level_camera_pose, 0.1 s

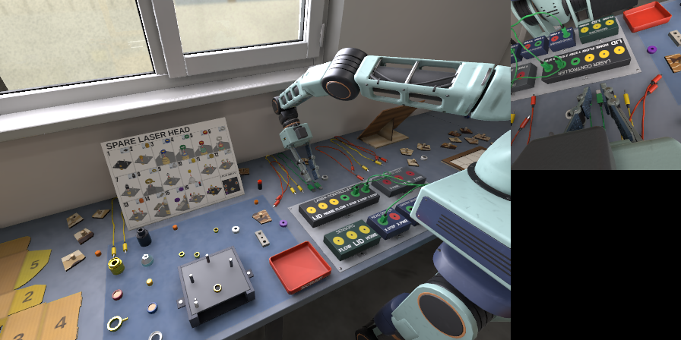R 176 530 724, 31 70 -64, -90 0 -44, 23. Base. Camera 587, -2 57 82, 100 4 0
R544632431531570436410500456023 B500500500

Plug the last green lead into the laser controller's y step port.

R544633431531572438410502457023
